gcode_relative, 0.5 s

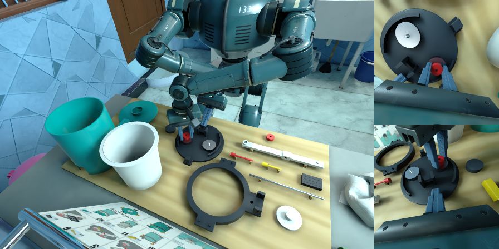R 353 -7 35, 79 -8 -61, -10 -100 0, 0. L 447 -41 46, 2 -1 -100, 61 -79 2, 26. Base. Camera 874 213 583, -62 -36 -70, -42 90 -9

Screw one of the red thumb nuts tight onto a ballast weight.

T1 G91 G1 X0.0 Y0.0 Z0.0 A0.0 B0.0 C0.0 S0.4
T2 G91 G1 X0.0 Y0.0 Z0.0 A0.8 B0.2 C-60.5 S0.0
